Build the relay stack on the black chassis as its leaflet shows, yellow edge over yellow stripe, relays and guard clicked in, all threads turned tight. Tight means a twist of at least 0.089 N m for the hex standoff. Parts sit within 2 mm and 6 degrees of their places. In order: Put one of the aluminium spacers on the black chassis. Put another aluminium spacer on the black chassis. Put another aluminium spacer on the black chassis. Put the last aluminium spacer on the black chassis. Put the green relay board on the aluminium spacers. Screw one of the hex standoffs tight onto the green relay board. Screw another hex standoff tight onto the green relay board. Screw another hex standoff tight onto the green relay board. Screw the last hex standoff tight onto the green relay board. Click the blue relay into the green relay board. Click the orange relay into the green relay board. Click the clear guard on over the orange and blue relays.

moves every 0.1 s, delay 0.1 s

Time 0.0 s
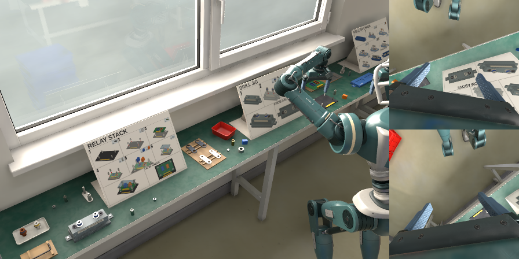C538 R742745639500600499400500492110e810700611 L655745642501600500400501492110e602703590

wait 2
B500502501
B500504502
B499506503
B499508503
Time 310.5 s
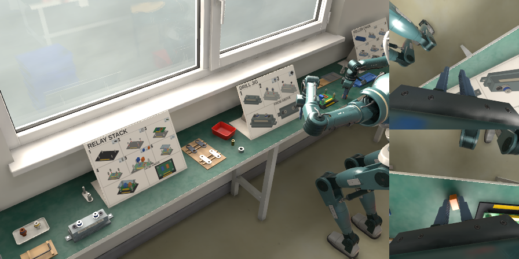C538 R737805723500600500444500417016e811744732 L645777628501600500401501517024e631730555

hold
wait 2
R500496500
R500491500
R500482500
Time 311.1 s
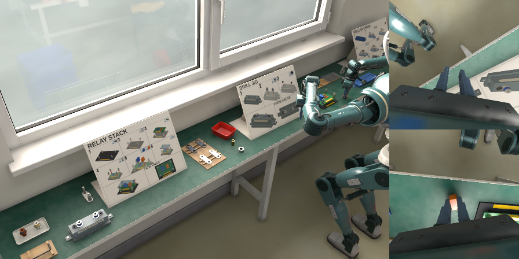C538 R737804724500600501444500417015e811744732 L645777628501600500401501517024e631730555

R499475500
R492467499500502500500
R482463497500505500500
R469471496499508500500
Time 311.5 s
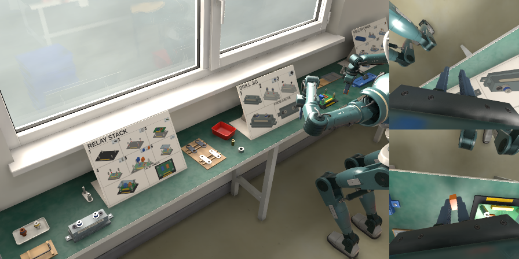C538 R735792723499600501442500419015e808739733 L645777628501600500401501517024e631730555

R459482495499511500500e456490506
R454491494500513500500
R453496494500513500500
R457502495500511500500
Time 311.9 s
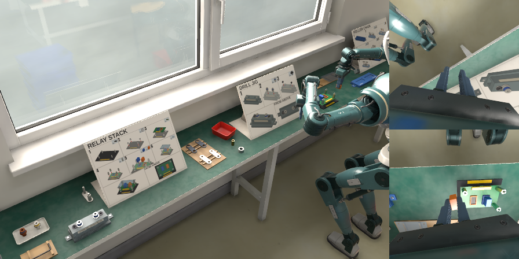C538 R717785721500600500429500430015e788736735 L645777628501600500401500517024e631730555

R463505496500510501500
R475509498500507501500
R487511499
R495508499500501501500
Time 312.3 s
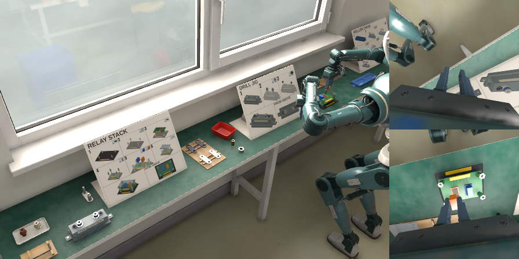C538 R704788720500600500421500439015e777738733 L645777628501600500401501517024e631730555

R499504500
hold
hold
R500501500
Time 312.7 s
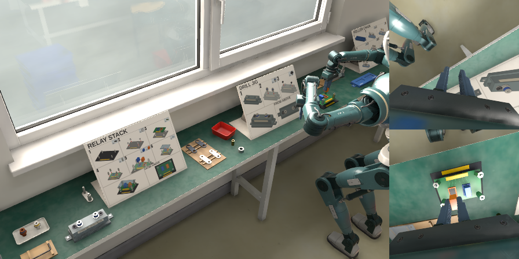C538 R703789720499600500421500439015e777738733 L645777628501600500401501517024e631730555

hold
hold
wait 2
R502504500500500499500
R503509500
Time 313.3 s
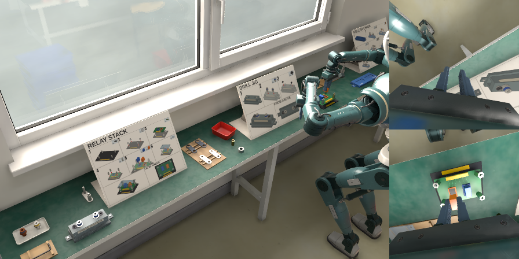C538 R704790720500600500421500439015e777738733 L645777628501600500401501517024e631730555

R503512500
R502511499
R501511499
R500511500
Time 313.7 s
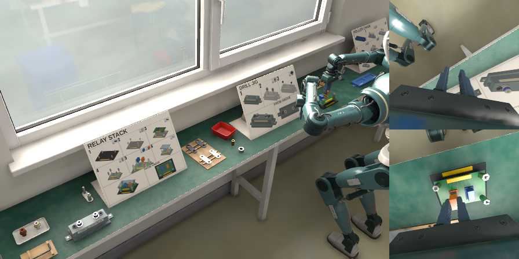C538 R705795719500600500421500439015e778741733 L645777628501600500401501517024e631730555

R500509501
R500506500
R500504500
R500504500
